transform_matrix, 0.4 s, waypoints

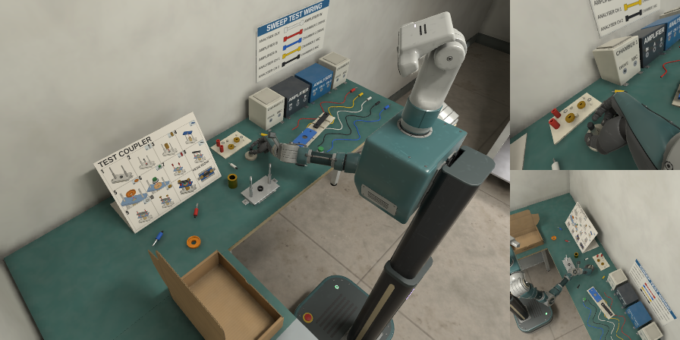R 678 -53 49, 66 50 -56, 60 -80 0, 15, tips 15 26 125, 15 67 125, 6 43 75, -10 41 66, -21 39 60. Base. Camera -156 728 1113, 50 -48 -72, -69 -72 0
matrix: 0.447 0.601 0.663 0.678 0.335 -0.799 0.499 -0.053 0.830 -0.001 -0.558 0.049; gripper: 0.015; thumb: 0.015 0.026 0.125; index: 0.015 0.067 0.125; middle: 0.006 0.043 0.075; ring: -0.010 0.041 0.066; little: -0.021 0.039 0.060
base: 0.000 0.000 0.000

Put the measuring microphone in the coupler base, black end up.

matrix: 0.448 0.601 0.662 0.678 0.336 -0.799 0.498 -0.053 0.829 -0.001 -0.560 0.048; gripper: 0.006; thumb: 0.015 0.033 0.125; index: 0.015 0.062 0.125; middle: 0.006 0.043 0.074; ring: -0.010 0.040 0.066
base: 0.000 -0.001 0.000
